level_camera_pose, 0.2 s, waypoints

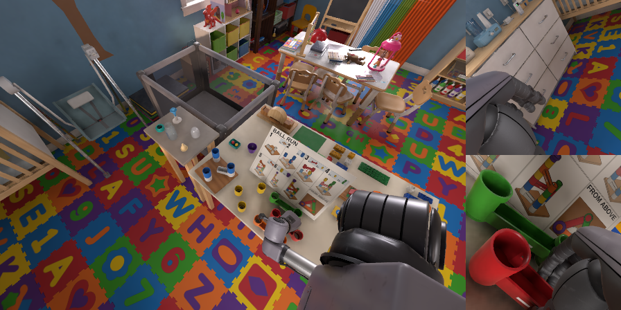R 250 885 173, 12 98 -13, 75 0 66, 26, tips 14 24 124, 22 65 125, 5 65 125, -11 40 63, -27 38 56. L -321 762 -290, -7 100 5, 98 6 17, 96, tips 15 12 123, 26 -105 124, 5 -106 125, -16 -106 122, -40 -102 103. Base. Head -56 58. Camera 924, 0 84 54, 100 0 0
R563721293512598487575500566026t500500500i500500500m500500500r500500500l500500500 L420691178493600505598506517096t500500500i500500500m500500500r500500500l500500500 B500500500 E500500

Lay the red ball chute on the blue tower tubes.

R561713295513598487573500568011t502522494i499488496m500490496r500500498l500500498
